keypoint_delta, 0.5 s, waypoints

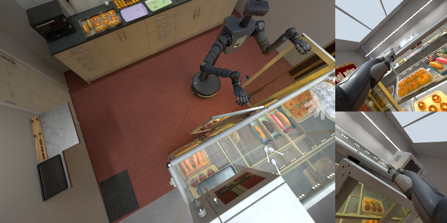R 568 926 352, 12 78 -61, 13 -62 -77, 0, tips 64 96 80, 23 80 105, 4 84 111, -13 79 106, -31 68 92. L 1203 949 839, 30 75 -59, -35 67 66, 0, tips 64 -96 80, 23 -81 105, 4 -84 111, -13 -79 106, -32 -69 91. Base. Camera 1388, -2 96 29, 100 2 0

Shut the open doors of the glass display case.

R452497400473509510467511508t501500499i500500500m500500500r500500500l500500500 L590451580495509512496510510t499500501i500500500m500500500r500500500l500499500 B500500500
